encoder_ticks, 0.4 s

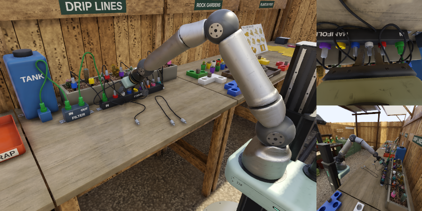R joints 66 31 -11 98 -6 5 14, 212 -673 74, 11 -72 -68, 99 16 0, 26. Torso joints 382. Camera 695 148 495, -58 -66 -48, -75 66 2
2796,2401,1923,3160,1982,2106,2206,26,382

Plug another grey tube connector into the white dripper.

2795,2339,1931,3184,1989,2192,2204,29,382
